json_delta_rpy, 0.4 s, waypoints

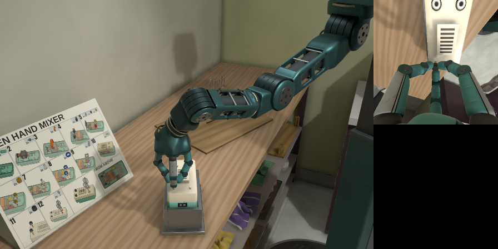R 106 617 158, 0 1 -100, -89 -46 0, 11, tips 0 -15 152, 12 7 152, -11 7 152. Base. Camera -552 998 702, 75 -49 -45, -55 -84 -1

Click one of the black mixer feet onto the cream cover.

{"arm": {"position": {"x": -0.5, "y": -0.7, "z": -5.4}, "grip": 0.00, "thumb": {"thumb_x": 0.0, "thumb_y": 7.6, "thumb_z": -3.3}, "index": {"index_x": -8.0, "index_y": -7.0, "index_z": -5.0}, "middle": {"middle_x": 9.0, "middle_y": -8.0, "middle_z": -5.3}}}
